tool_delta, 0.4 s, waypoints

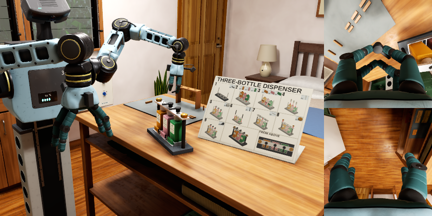R -196 299 691, 0 100 0, 74 0 67, 112, tips 19 -66 131, 19 66 131, -19 66 131, -19 -66 131. L 61 365 1443, -12 99 11, -1 11 -99, 17, tips 18 16 129, 19 -17 130, -19 -6 127, -19 5 127. Base. Camera 548, 0 31 95, 100 -1 0

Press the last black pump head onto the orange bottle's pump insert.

R500500500500500500500 L445617471489502541486t500479490i500532482m500522486r500478486 B500500500
